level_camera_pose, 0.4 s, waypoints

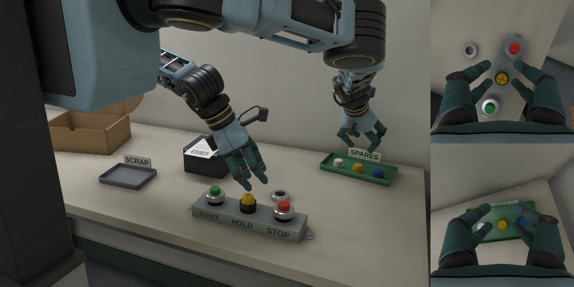R 393 408 960, 38 82 42, 74 1 -67, 35, tips 19 -26 132, 19 25 131, -19 26 131, -19 -26 131. L 75 381 723, 48 88 -3, -7 0 -100, 35, tips 19 26 131, 19 -26 131, -19 -26 131, -19 25 131. Base. Camera 1277, -1 39 92, 100 2 0
R598602490538582542574501433035t500500500i500500500m500500500r500500500 L519595431548588497493500400035t500500500i500500500m500500500r500500500 B500500500

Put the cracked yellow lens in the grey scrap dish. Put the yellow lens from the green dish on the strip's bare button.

R598616490538582542574500433035i500501500m500500499 L519605431548588497493500400035t500500499
